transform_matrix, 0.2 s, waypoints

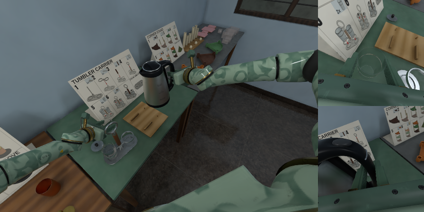R 601 -301 1076, 89 16 -42, 19 -98 2, 19. L 587 70 859, 59 -57 -56, -70 -72 -1, 57. Base. Camera 112 -31 1464, 61 -25 -75, -38 -92 0
right matrix: 0.410 0.190 0.892 0.601 0.099 -0.982 0.163 -0.301 0.907 0.022 -0.421 1.076; gripper: 0.019
left matrix: 0.400 -0.699 0.593 0.587 -0.399 -0.715 -0.574 0.070 0.825 -0.007 -0.565 0.859; gripper: 0.057
base: 0.000 0.000 0.000

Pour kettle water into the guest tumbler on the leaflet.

right matrix: 0.414 0.189 0.890 0.599 0.074 -0.982 0.175 -0.301 0.907 -0.007 -0.421 1.079; gripper: 0.000
left matrix: 0.395 -0.694 0.602 0.587 -0.388 -0.720 -0.575 0.070 0.833 -0.007 -0.554 0.873; gripper: 0.053
